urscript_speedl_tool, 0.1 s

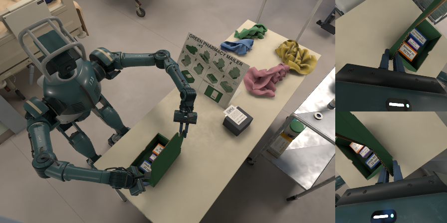R -97 1093 308, 41 89 20, 38 3 -92, 12. L 78 1095 544, -10 78 -62, -99 -3 12, 12. Base. Camera 1248, 0 85 53, 100 0 0

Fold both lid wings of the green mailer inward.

speedl(in_tool([0.001, 0.007, 0.007, -0.02, 0.06, -0.02]), a=5) # right
rq_move(234) # right
speedl(in_tool([0.000, 0.004, -0.006, 0.00, 0.00, 0.00]), a=5) # left
rq_move(234) # left
set_base([0.000, 0.000, 0.00])
